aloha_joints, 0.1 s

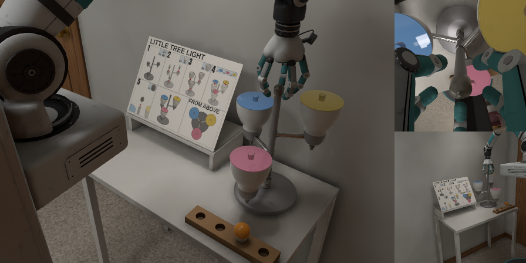R joints 19 43 85 0 52 148, 641 -201 379, 0 0 -100, -97 -23 0, 61, tips 0 -38 147, 36 -12 147, 23 31 146, -22 31 146, -38 -12 147. Torso joints 870. Base. Camera -235 -526 845, 69 46 -55, 56 -83 0
[0.334, 0.753, 1.476, -0.003, 0.914, 2.582, 0.38, 0.000, -0.038, 0.147, 0.036, -0.012, 0.147, 0.023, 0.031, 0.146, -0.022, 0.031, 0.146, -0.038, -0.012, 0.147, 0.870, 0.000, 0.000, 0.000]

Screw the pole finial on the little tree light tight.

[0.334, 0.753, 1.476, -0.003, 0.914, 2.582, 0.52, 0.000, -0.051, 0.147, 0.048, -0.016, 0.147, 0.030, 0.041, 0.146, -0.029, 0.041, 0.146, -0.050, -0.016, 0.147, 0.870, 0.000, 0.000, 0.000]
